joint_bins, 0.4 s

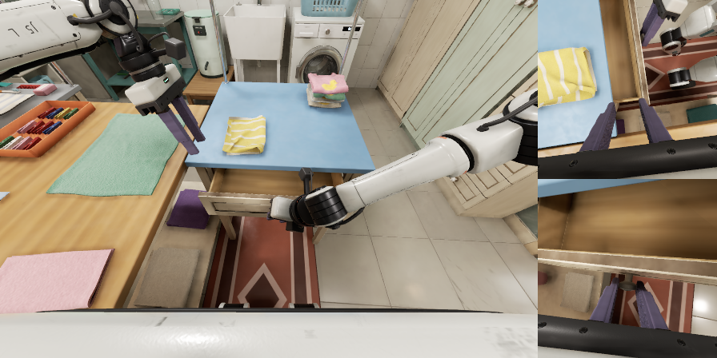R joints 93 25 -125 122 -139 49 125, 397 -23 709, 34 31 -89, -4 -94 -35, 32. L joints 104 42 -98 83 -66 87 -52, 508 191 916, -8 -24 -97, -100 5 7, 44. Torso joints 268. Base. Head 0 52. Camera 146 0 1230, 61 0 -79, 0 -100 0

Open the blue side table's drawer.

126 129 129 134 129 130 128 0 128 128 128 128 128 128 128 88 128 128 128 128 128 128
